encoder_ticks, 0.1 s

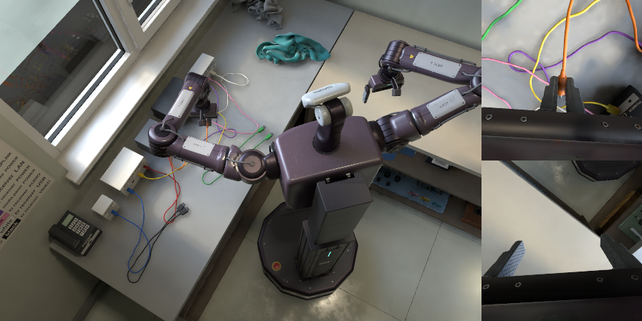R joints 3 121 4 135 -72 26 139, 329 -336 233, 0 0 -100, 0 100 0, 110. L joints 105 62 -116 99 -76 5 110, 470 347 105, 0 0 -100, 27 96 0, 11. Torso joints 705. Base. Camera -437 278 1561, 43 -2 -90, -22 -97 -8
2088,3422,2088,3584,1231,2346,3633,110,3239,2754,724,3169,1185,2101,3300,11,705,0,0,2048

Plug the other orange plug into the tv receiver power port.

2087,3422,2088,3584,1231,2346,3633,110,3216,2754,741,3114,1185,2103,3415,0,705,0,0,2048
